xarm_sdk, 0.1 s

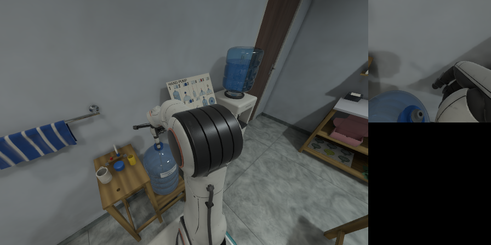R 605 -118 115, -1 0 -100, 93 -37 0, 99, tips 21 -16 175, 22 149 176, 9 62 106, -14 57 93, -31 55 85. Base. Camera 11 103 698, 64 -48 -60, -60 -80 0
arm.set_servo_cartesian([604.7, -118.0, 115.4, -179.7, 0.4, 68.2])
arm.set_gripper_position(619)
arm.move_thumb(21.3, -15.6, 175.2)
arm.move_index(21.8, 148.6, 176.1)
arm.move_middle(8.6, 61.6, 106.0)
arm.move_ring(-13.7, 56.5, 93.4)
arm.move_little(-30.6, 55.3, 84.8)
base.move(0.0, 0.0, 0.0)

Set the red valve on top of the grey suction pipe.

arm.set_servo_cartesian([608.4, -108.4, 142.0, -180.0, 0.6, 71.2])
arm.set_gripper_position(484)
arm.move_thumb(21.3, -0.3, 176.4)
arm.move_index(21.2, 130.6, 177.8)
arm.move_middle(8.6, 61.6, 105.9)
arm.move_ring(-13.8, 56.6, 93.5)
arm.move_little(-30.1, 55.6, 84.3)
base.move(0.0, -0.1, 0.0)
